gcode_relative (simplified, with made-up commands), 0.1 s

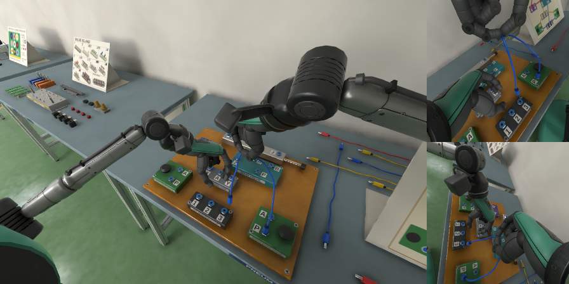R 411 57 1049, -1 -1 -100, 75 66 -1, 0, tips 18 39 107, 19 52 108, 6 45 63, -10 43 56, -22 42 51. L 416 119 930, -21 -25 -94, -76 65 0, 29, tips 15 -25 124, 24 -69 125, 7 -69 125, -10 -40 66, -22 -39 59. Base. Head 18 36. Camera 124 26 1335, 71 24 -66, 30 -95 -3

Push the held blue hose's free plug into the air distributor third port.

T2 G91 G1 X-3.8 Y-7.2 Z-5.4 A0.9 B0.3 C0.0 S29.6
